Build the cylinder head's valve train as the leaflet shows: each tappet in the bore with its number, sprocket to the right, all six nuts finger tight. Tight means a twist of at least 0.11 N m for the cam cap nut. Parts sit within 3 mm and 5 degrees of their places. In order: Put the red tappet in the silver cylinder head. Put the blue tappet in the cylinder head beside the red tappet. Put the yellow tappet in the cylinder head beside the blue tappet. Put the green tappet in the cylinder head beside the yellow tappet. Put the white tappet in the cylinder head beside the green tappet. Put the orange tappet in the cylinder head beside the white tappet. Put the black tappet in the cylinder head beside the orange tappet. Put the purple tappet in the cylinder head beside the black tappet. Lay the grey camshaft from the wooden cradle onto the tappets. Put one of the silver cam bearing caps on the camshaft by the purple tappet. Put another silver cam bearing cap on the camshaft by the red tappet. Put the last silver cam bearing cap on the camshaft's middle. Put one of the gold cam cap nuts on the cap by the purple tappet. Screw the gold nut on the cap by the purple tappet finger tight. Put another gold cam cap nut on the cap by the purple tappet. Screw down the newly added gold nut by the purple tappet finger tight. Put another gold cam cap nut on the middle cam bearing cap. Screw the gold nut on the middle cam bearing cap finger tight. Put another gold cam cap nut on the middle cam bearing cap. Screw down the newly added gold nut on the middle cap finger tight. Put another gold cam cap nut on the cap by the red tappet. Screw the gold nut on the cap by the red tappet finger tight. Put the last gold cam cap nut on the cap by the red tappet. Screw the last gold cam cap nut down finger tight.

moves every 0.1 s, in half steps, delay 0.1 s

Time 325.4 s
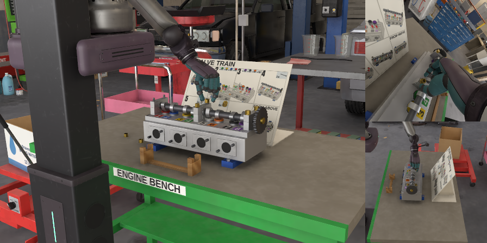C515 R522577607500600500593500463013t515527624i515566625m506544572r490540566l479539559e438459611

R496498498502350501500e586468498
R496498498502350501500
R494498499502350501500m500500501
R495500497504352502500e618528509
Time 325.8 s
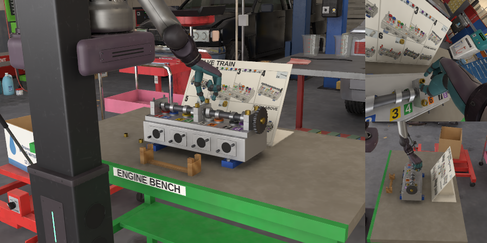C515 R522577607501600499589500546013t515527624i515566625m506544574r490540566l479539559e449453610

R496500496503352504500
R496500494503352504500e606550506
R496498494503350504500
R499498493501350503500e576560504
